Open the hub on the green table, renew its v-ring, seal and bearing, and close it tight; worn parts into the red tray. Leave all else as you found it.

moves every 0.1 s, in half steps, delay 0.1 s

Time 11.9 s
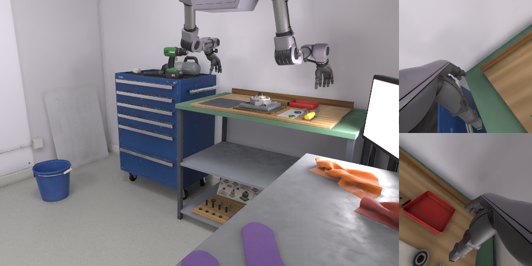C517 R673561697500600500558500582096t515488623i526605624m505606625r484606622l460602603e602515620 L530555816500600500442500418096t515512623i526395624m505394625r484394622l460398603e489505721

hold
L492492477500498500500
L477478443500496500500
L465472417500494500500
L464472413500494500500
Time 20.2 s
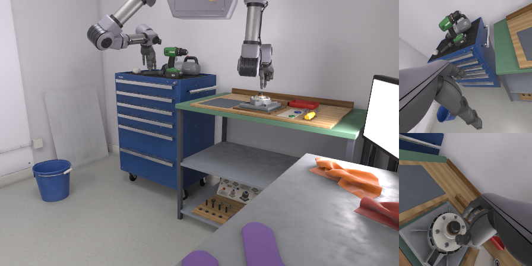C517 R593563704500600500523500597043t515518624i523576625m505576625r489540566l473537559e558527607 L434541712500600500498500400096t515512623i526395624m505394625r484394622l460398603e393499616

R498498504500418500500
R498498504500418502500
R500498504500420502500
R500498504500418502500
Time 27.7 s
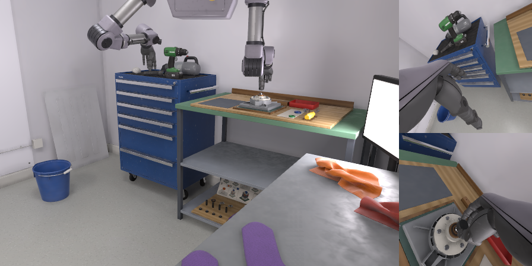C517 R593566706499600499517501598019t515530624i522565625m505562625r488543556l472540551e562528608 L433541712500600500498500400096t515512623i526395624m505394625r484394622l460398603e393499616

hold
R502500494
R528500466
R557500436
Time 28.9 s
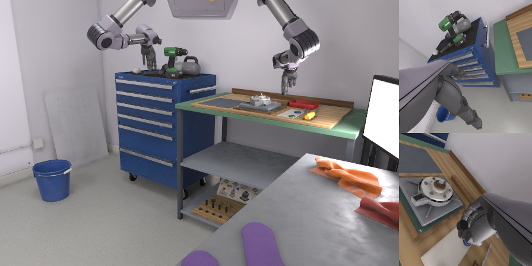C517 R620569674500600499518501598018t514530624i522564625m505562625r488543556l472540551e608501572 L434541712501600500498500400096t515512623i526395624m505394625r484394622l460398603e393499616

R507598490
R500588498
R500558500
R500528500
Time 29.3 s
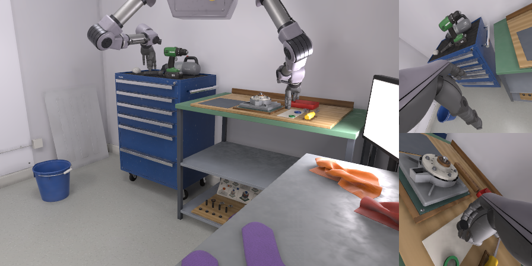C517 R623588670500600500518501598018t514530624i522564625m505562625r488543556l472540551e599508574 L434541712500600500498500400096t515512623i526395624m505394625r484394622l460398603e393499616

R502514498
R500512500
Rt506533486i499482493
hold
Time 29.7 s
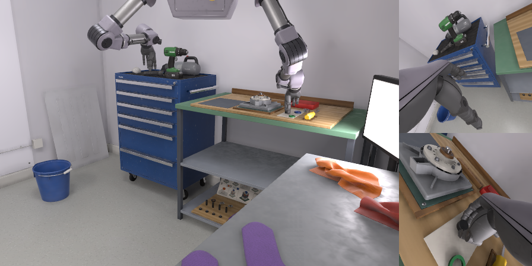C517 R623592670500600500518500598018t514530624i522564625m505562625r488543556l472540551e596511576 L434541712500600500498500400096t515512623i526395624m505394625r484394622l460398603e393499616

hold
Rt502518494i499491497m500492497
Rt499500500i500499500m500500501
Rt499500500i500501500m500501500
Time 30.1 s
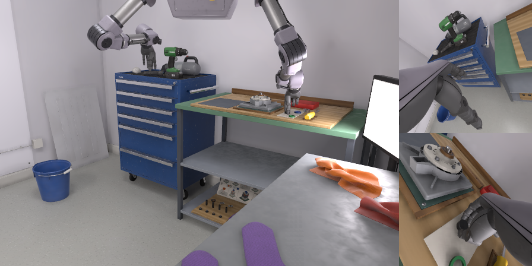C517 R623592670500600500518500598019t515529624i522565625m505562625r488543556l472540551e596511576 L434541712500600500498500400096t515512623i526395624m505394625r484394622l460398603e393499616

Rt499500500
R500502500i500501500m500501500
Rt500500499i500501500m500501500
Rt500496499i500505500m500505499
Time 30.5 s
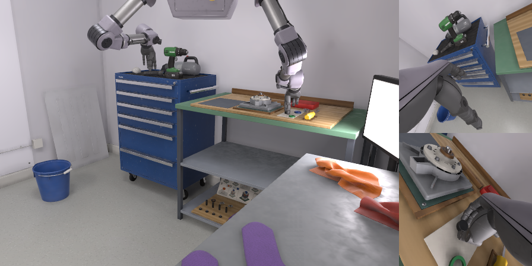C517 R623592670500600500518500598023t514527624i522566625m505564626r488543556l472540551e596511576 L434541712500600500498500400096t515512623i526395624m505394625r484394622l460398603e393499616

Rt500492499i501509500m500511499r500498505l500499504
Rt501491500i501514500m500513500r500499505l501497505
Rt501495500i501513500m500507500r500499505l501498506
Rt501498501i501510500r500499506l500499505
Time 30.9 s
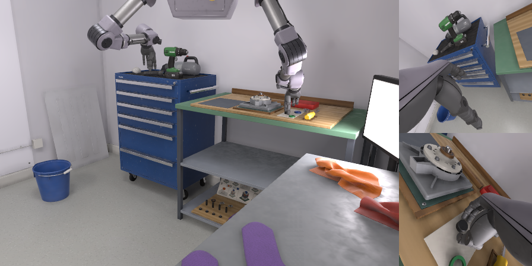C517 R623592670500600500518500598039t514520624i523574625m505574625r488541559l473539554e596511576 L434541712500600500498500400096t515512623i526395624m505394625r484394622l460398603e393499616

hold
hold
Ri500497500r500500502l500500501
Ri499495500r500500501
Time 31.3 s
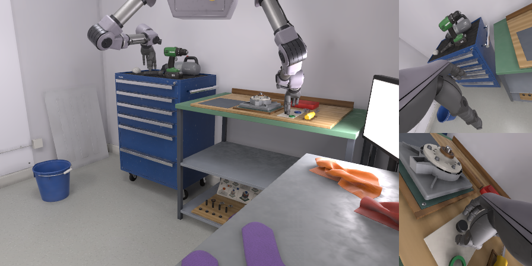C517 R623592670500600499518501598047t515518624i524584625m505576625r489540565l473538559e596511576 L434541712500600500498500400096t515512623i526395624m505394625r484394622l460398603e393499616

Ri499494501m500500501
Ri500495501
R500484500t500508499i500497500m500497500r500500499l500500499
R500452498t501516497i500493499m500492498r500500497l500500497
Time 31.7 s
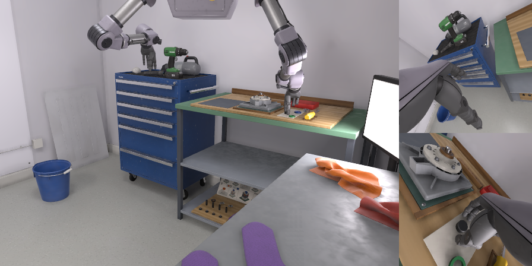C517 R623592670500600500518500598044t515518624i523578626m505576626r489540566l473538560e596511576 L434541712500600500498500400096t515512623i526395624m505394625r484394622l460398603e393499616

R502426498t500499500i500499500m500501500r500500501l500500501
R502418500m500503500r500500501l500500501
R500418500i500502500m500504501
R500418500
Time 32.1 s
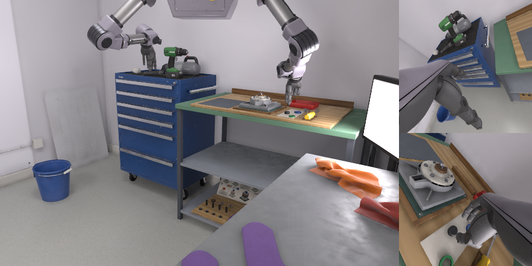C517 R624577670500600500519500598040t515520624i523575626m505575625r489540566l473537559e605503571 L434541712500600500498500400096t515512623i526395624m505394625r484394622l460398603e393499616

R500440500
R498470502t500499500
hold
hold
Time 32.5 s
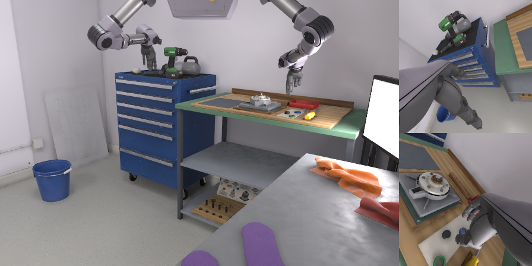C517 R623566670500600499519500598042t515518624i523576625m505576625r489540566l473538559e617491569 L434541712500600500498500400096t515512623i526395624m505394625r484394622l460398603e393499616

R502500500
Rt500499500i500501500
Rt500493501i501509502m500490495
Rt500482501i502519502m500477480
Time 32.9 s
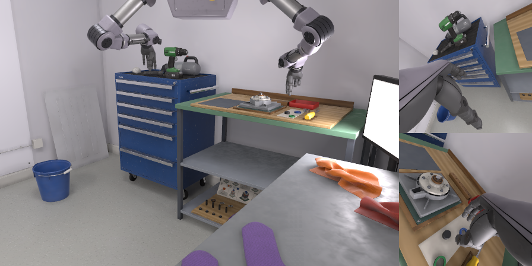C517 R623566670500600500518500598043t515517624i523577625m505575625r489540566l473538559e617491569 L434541712500600500498500400096t515512623i526395624m505394625r484394622l460398603e393499616

Rt500476500i502521500m500471461
Rt500478497i502518497m500481458
Rt500487497m500492476
Rm500499489
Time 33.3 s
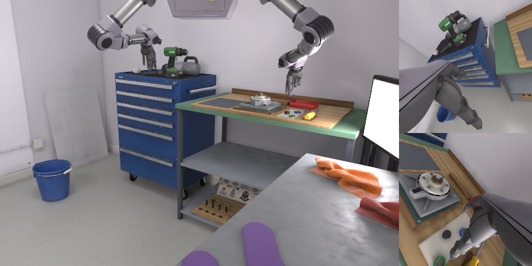C517 R623566670500600500518500598067t515490624i526602625m505544581r489540566l473538559e617491569 L434541712500600500498500400096t515512623i526395624m505394625r484394622l460398603e393499616

Rm500500496
hold
hold
R474500534500510500500t500508501i499494501
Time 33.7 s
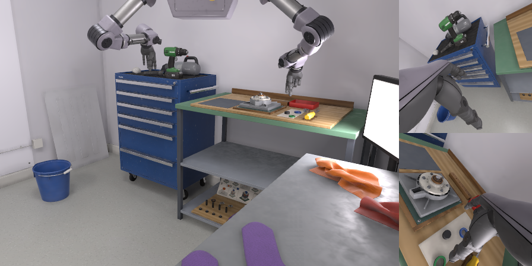C517 R623566670500600500518500598071t515488623i526604624m505544575r489540566l473538559e617491569 L434541712500600500498500400096t515512623i526395624m505394625r484394622l460398603e393499616

R445500568500520500500t500511501i499490501
R422498589502524500500t500513501i499489501
R428498587500522500500t500511497i499490498
R432498585500522500500t500511492i499490493
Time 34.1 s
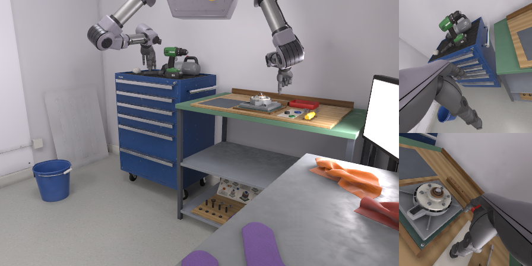C517 R612566684500600500532500595053t515501624i525593626m505544575r489540566l473538559e594513578 L433541712500600500498500400096t515512623i526395624m505394625r484394622l460398603e393500616

R430498585500524500500t500511488i499490489
R430500583500524500500t500510488i499491487
R434502578500522500500t500504493i500496493
R456508553500514500500t501503497i500496496
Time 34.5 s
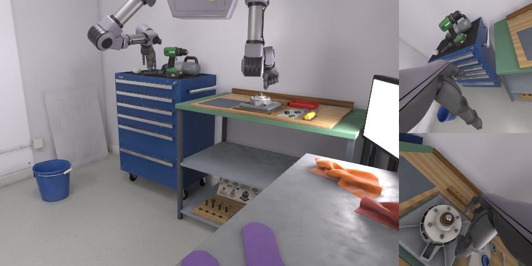C517 R598566702500600500547500588031t515515611i524578612m505544575r489540566l473538559e562527602 L433541712500600500498500400096t515512623i526395624m505394625r484394622l460398603e393500616

R483514521t500501500i500498499m500500499
R500512502t500506499i499493498m500500497r500500498l500500499
R500506498t500501499i500499499m500500499r500500501l500500501
R500502500500500500500t501505498i500495498r500499500l500500499
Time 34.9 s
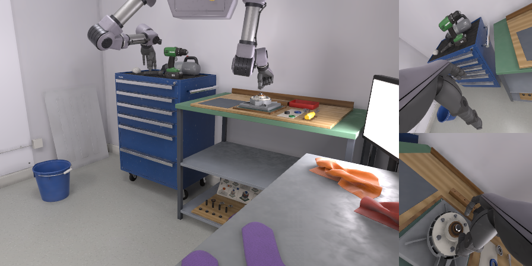C517 R594568706500600500551500586025t515519609i523573610m505544573r489540565l473538559e552527611 L434541712500600500498500400096t515512623i526395624m505394625r484394622l460398603e393499616

Rt500499500i500502500m500500502r500500501l500500501
Rm500500501
hold
hold
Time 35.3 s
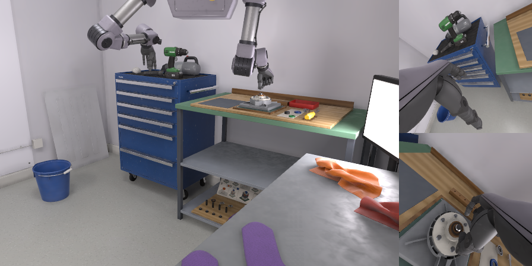C517 R594569706500600500551500586025t516519609i523575609m505544574r489540566l473537560e552527611 L434541712500600500498500400096t515512623i526395624m505394625r484394622l460398603e393499616

R500526498
R500550498
R500546498
R500526500
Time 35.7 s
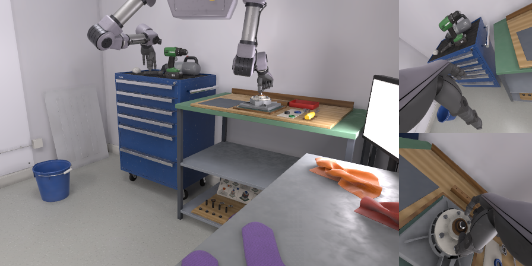C517 R594575706500600499551501586026t515518609i523575609m505544574r489540566l473537560e553527610 L434541712500600500498500400096t515512623i526395624m505394625r484394622l460398603e393499616

R500516500
R500514500
R500510500
hold
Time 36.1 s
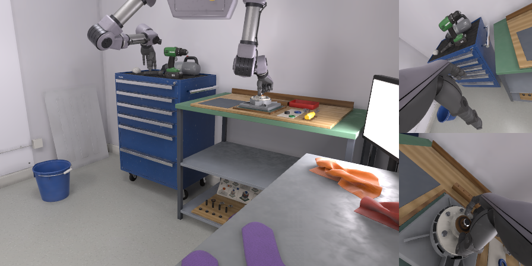C517 R594578706500600500551500586026t515518608i523575609m505544574r489540566l473537560e553527610 L434541712500600500498500400096t515512623i526395624m505394625r484394622l460398603e393499616

Ri500500501
hold
Rt500503500i500499501
Rt500506500i500496500
Ri500495500
Rt500499500
Rt500499500i499496500
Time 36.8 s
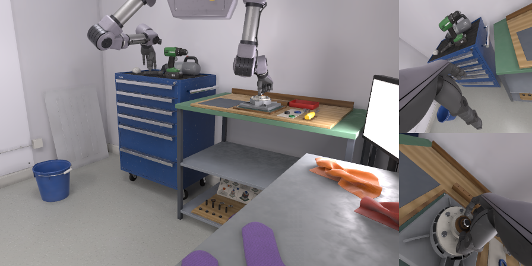C517 R594578706500600500551500586022t515521608i523571609m505544574r489540566l473537560e553527610 L434541712500600500498500400096t515512623i526395624m505394625r484394622l460398603e393499616

Rt500502500i500498500l500500499
Rt501509498i500493497m500500497r500500497l500500498
Rt501515496i499489495l500500497
Rt501515496i499488495m500500497r500500497
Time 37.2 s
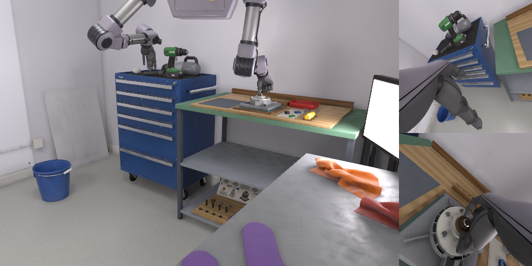C517 R594578706500600500551500586020t515521608i523569609m505544573r489540565l473538559e553527610 L434541712500600500498500400096t515512623i526395624m505394625r484394622l460398603e393499616

Rt502516496i499486495m500500497r500500497l500500498
Rm500500497r500500497l500500498
Ri499486494m500500497r500500497l500500498
Rm500500497r500501497l500500498
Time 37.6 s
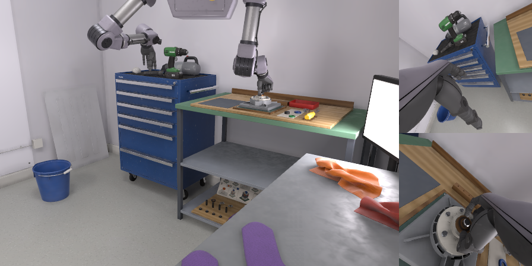C517 R594578706500600500551500586019t515522608i523569609m505544569r489540561l473538556e553527610 L434541712500600500498500400096t515512623i526395624m505394625r484394622l460398603e393499616

hold
R500500500m500500497r500501498l500501498
R500498500
R500494500m500501497r500501498l500501498
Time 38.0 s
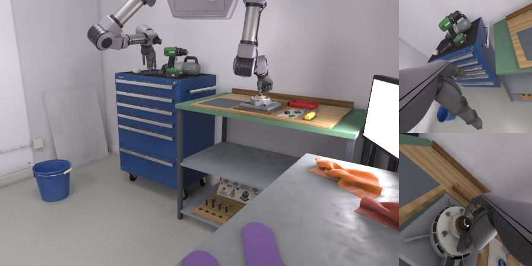C517 R594578706500600500551500586019t515522608i523569609m505544566r488541558l473538554e553527610 L434541712500600500498500400096t515512623i526395624m505394625r484394622l460398603e393499616

R500490500
R500484500
R500478500r500501499l500501499
R500482500
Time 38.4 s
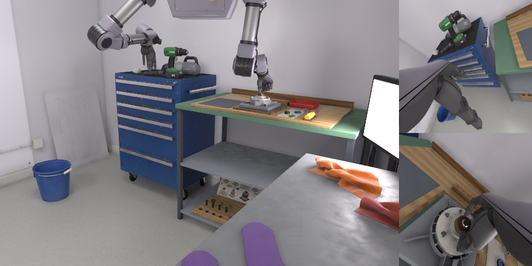C517 R594576706500600500551500586020t515522609i523569609m505545563r488542556l473539552e553527610 L434541712500600500498500400096t515512623i526395624m505394625r484394622l460398603e393499616

hold
hold
hold
R500486500
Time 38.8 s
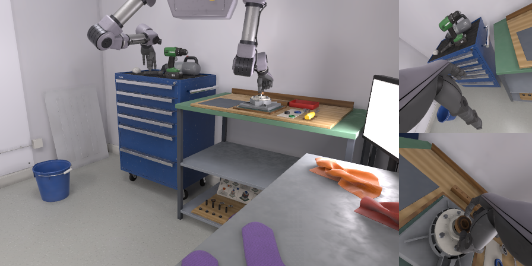C517 R594574706500600500551500586020t515522609i523569609m505545563r488543555l472540551e553527610 L434541712500600500498500400096t515512623i526395624m505394625r484394622l460398603e393499616

R500474500
R500468500
R508470503500502500500
R546484507500510500500
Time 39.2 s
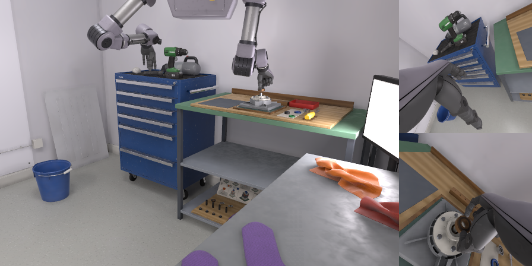C517 R594569706500600500551500586020t515522609i523569609m505545563r488543555l472540551e552527610 L434541712500600500498500400096t515512623i526395624m505394625r484394622l460398603e393499616

R585498512500518500500
R609506514500524500500
R611506516500524500500
R607506516500524498500
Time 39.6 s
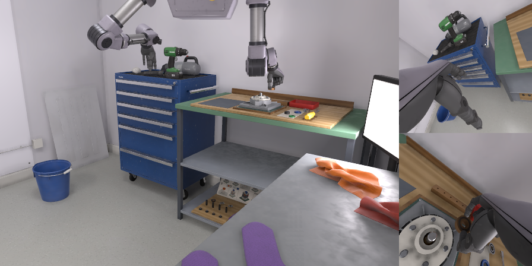C517 R612569709499600500562500578020t515522609i523569609m505545563r488543555l472540551e567528613 L434541712501600500498500400096t515512623i526395624m505394625r484394622l460398603e393499616

R605506515500524498500
R609506516500524500500
R609504516500524500500
R607504516500524498500
